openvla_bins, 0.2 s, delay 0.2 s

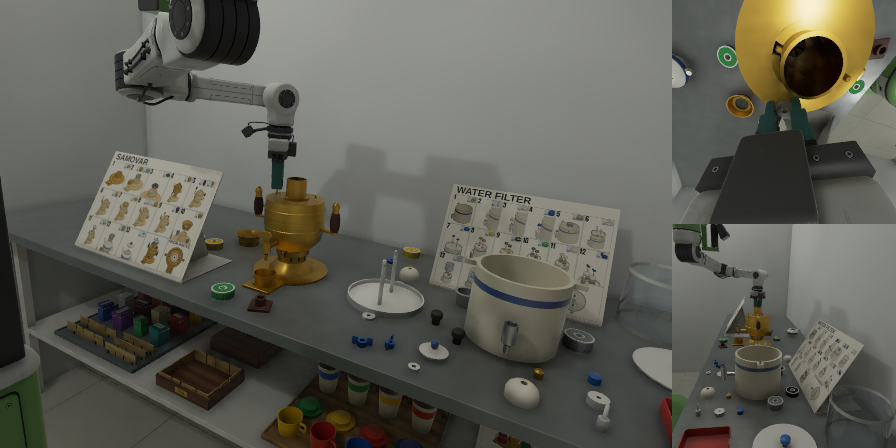R -160 -110 1143, -9 95 29, 5 29 -96, 20. Base. Camera 469, 9 -96 -28

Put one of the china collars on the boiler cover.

128 129 128 128 128 128 0 128 128 128
